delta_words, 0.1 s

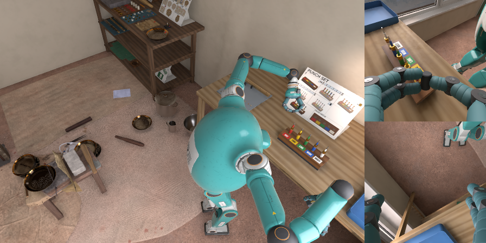R 572 1068 411, 0 100 0, -7 0 100, 126, tips 0 -75 146, 12 74 147, -12 74 147. L 673 1097 1043, -2 59 -81, -100 2 5, 9, tips 0 14 129, 12 -12 131, -12 -13 130. Base. Camera 1306, 0 75 66, 100 0 0

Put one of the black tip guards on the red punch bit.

R right 0 L right 4 near 7 tipnear 7 ccw 7 tipright 2 close 9t500496497i500506497m500505498 B500500500
